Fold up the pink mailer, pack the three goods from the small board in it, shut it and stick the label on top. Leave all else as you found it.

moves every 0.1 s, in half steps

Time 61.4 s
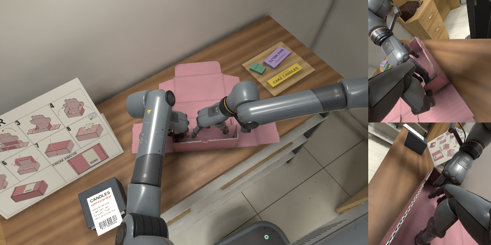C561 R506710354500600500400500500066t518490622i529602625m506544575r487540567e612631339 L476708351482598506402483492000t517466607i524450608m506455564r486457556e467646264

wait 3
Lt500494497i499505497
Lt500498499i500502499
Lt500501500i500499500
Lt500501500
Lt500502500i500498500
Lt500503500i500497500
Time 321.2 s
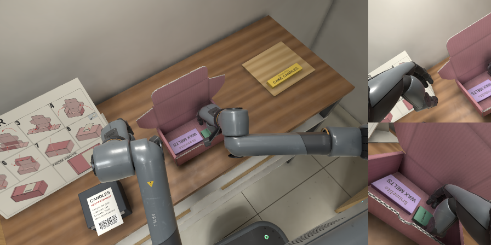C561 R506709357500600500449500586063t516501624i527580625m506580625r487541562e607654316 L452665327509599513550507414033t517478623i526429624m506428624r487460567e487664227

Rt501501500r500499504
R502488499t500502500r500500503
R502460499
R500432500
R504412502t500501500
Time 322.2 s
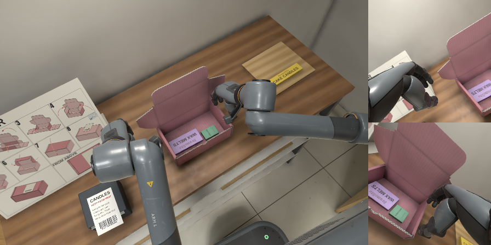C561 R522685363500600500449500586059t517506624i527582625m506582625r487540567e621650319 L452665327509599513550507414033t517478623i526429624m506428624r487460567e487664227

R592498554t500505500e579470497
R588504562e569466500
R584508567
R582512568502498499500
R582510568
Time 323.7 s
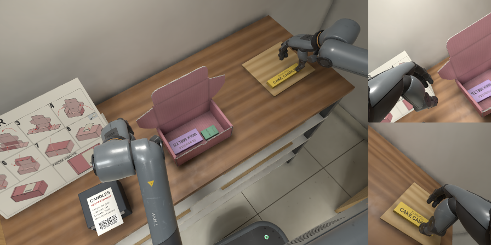C561 R582691411500600500445500584054t517511624i527582625m506582625r487540567e650627322 L452665327509599513550507414033t517478623i526429624m506428624r487460567e487664227

hold
hold
hold
hold
R500502500
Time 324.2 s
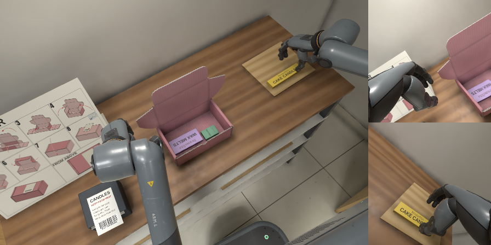C561 R582691411500600500445500584054t517511624i527582625m506582625r487540567e650627321 L452665327509599513550507414033t517478623i526429624m506428624r487460567e487664227

hold
hold
R497522499t500498500i500502500m500502500
R497546499500498500500t500496500i500504500m500504500
R498552501
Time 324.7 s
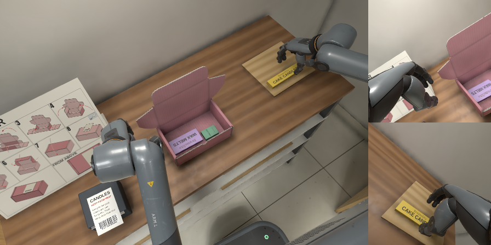C561 R582696411500600500445500584058t517510624i527583625m506584625r487540567e649630321 L452665327509599513550507414033t517478623i526429624m506428624r487460567e487664227

R498548501
R498542501
R499536498
R501530497
R501526497
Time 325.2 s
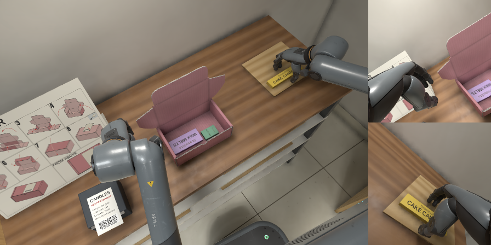C561 R581707411500600500445500583062t517507624i527585625m506586625r487540567e645634321 L452665327509599513550507414033t517478623i526429624m506428624r487460567e487664227

R500516500
hold
Rt500501500
Rm500501500
Rt500504500i500498500m500497500
R502506499t500506500i500496500m500495500
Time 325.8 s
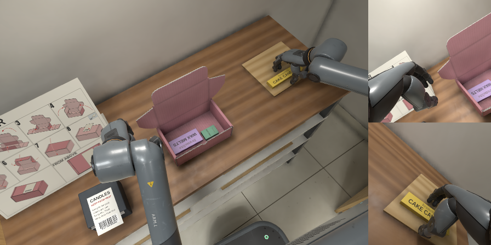C561 R581708411500600500445500583062t517507623i527585625m506585624r487540567e644635321 L452665327509599513550507414033t517478623i526429624m506428624r487460567e487664227

hold
Ri500495500m500495500
Rt500506500i500495500m500495500
Rm500495500
Ri500495500m500495500
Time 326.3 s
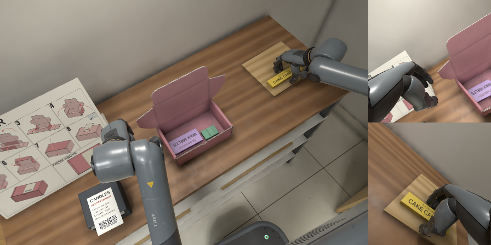C561 R581708411500600500445500583052t517510623i527580625m506576624r487540567e644635321 L452665327509599513550507414033t517478623i526429624m506428624r487460567e487664227

Rt500505500i500495500m500495500
Rt500505500i500495500m500495500
Rt500505500i499495500m500495500
Rt500506500i499494500m500495500
Ri499494500m500495500
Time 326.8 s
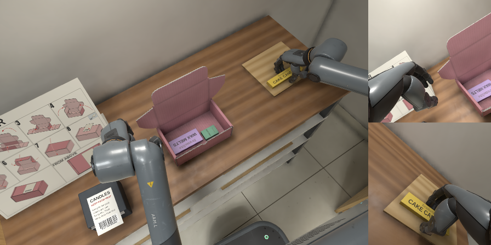C561 R581708411500600500445500583041t516514624i526574625m506569624r487540567e644635321 L452665327509599513550507414033t517478623i526429624m506428624r487460567e487664227

Rt500506500i499494500m500495500
Rt501506500i499493500m500495500
Rt501506500i499493499m500495500
Rt501501500i499492499m500499500
Ri499493500
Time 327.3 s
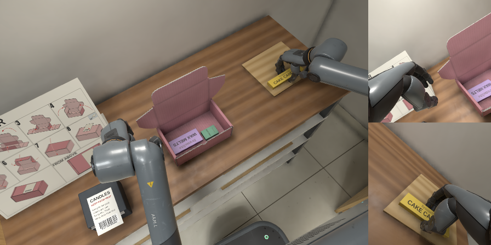C561 R581708411500600500445500583032t517517624i525565625m506565625r487540567e644635321 L452665327509599513550507414033t517478623i526429624m506428624r487460567e487664227

Ri500498500m500500499
Rt501510499i500498499m500495498r500500499
Rt501518497i500496498m500492497r500500497
R502502499t502524495i499492497m500490496
R500478500m500491497r500500497
R497450499i499491497m500490496r500500497
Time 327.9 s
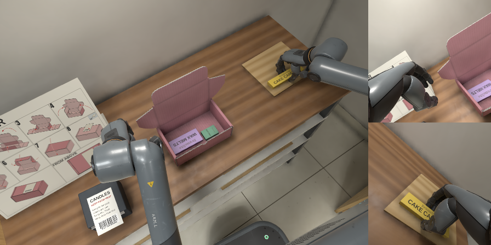C561 R581707411500600500445500583028t517519623i525564624m506564624r487540564e645634321 L452665327509599513550507414033t517478623i526429624m506428624r487460567e487664227

R487434487m500489496r500500497
R471436474t501521496r500500497
R451452458500502500500
R431472442r500501497
R424486435
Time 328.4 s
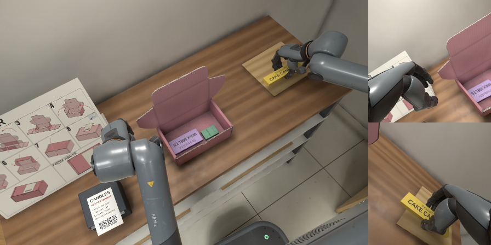C561 R571693402500600500446500584028t516519624i525564624m506564624r487541559e648633319 L452665327509599513550507414033t517478623i526429624m506428624r487460567e487664227

R420488432500502500500e483524492
R422490431500504500500r500501498
R423488433
R422490431498502501500
R420490432
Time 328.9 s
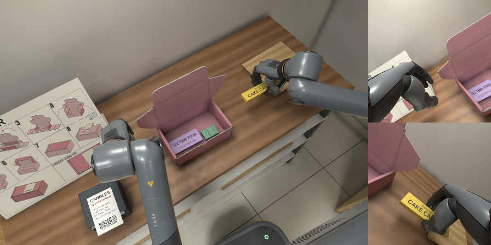C561 R550690383500600500448500585028t516519624i525564624m506564625r486542556e641641317 L452665327509599513550507414033t517478623i526429624m506428624r487460567e487663227

R420490432500502500500
R423490433
R422490434499502498500e448526505
R422492439e441524508
R420494447498502501500e435522506
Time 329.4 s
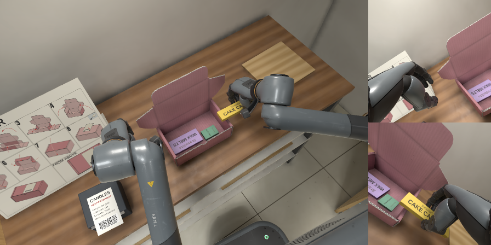C561 R529687365500600500449500586028t516519624i525564624m506564625r486542556e627649317 L452665327509599513550507414033t517478623i526429624m506428624r487460567e487664227

R420498457
R417500463
R420502468500500500500
R419504471
R423506473
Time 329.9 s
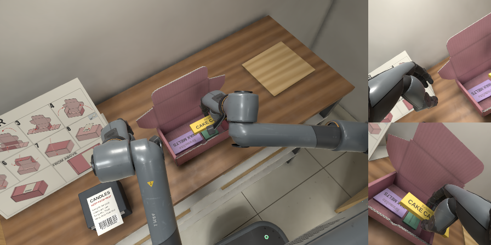C561 R506687355500600500450500587028t516519624i525564624m506564625r486542556e607653317 L452665327509599513550507414033t517478623i526429624m506428624r487460567e487664227

R435524478500502500500
R454546484e462500496
R476562492
R494564499
R502554499
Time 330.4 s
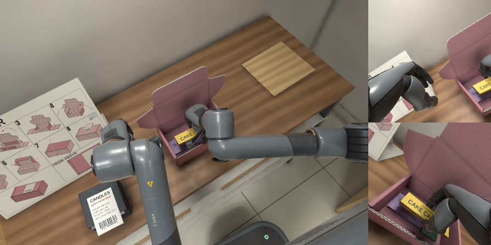C561 R495700351501600500451501587028t516519624i525564624m506564625r486542556e597654315 L451665327509599513550507414033t517478623i526429624m506428624r487460567e487664227

R503536501
R503524501
R502520499
R501512497
R502506499
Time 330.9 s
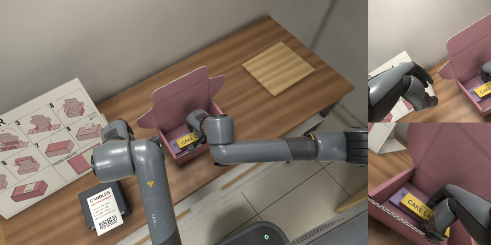C561 R496706351500600500451500587028t516519624i525564624m506563624r486542556e597655314 L452665327509599513550507414033t517478623i526429624m506428624r487460567e487663227

hold
R500506500
R500506500500500500500t501516497i500493498m500492497
Rt500506499i500498499m500497499
Rt500499500i500501500m500501500
Rt500499500i500501500m500501500
R502504499t500499500i500502500m500502500
Rt500499500i500503500m500503500
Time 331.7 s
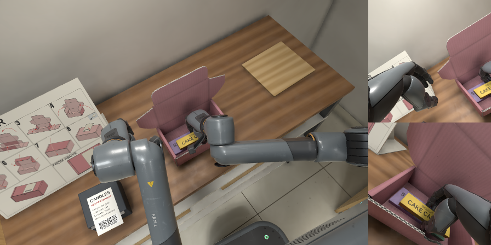C561 R496706351500600500451500587033t516516624i525565624m506565624r486542556e597655314 L452665327509599513550507414033t517478623i526429624m506428624r487460567e487664227

Rt500496500i501509501m500508501r500499502
Rt501491500i502517501m500518501r500499505
Rt501494500i502518501m500519500r500498507
Rt500499500i501515500m500516499r500499506
Rt500504500i500503500m500507500r500499505
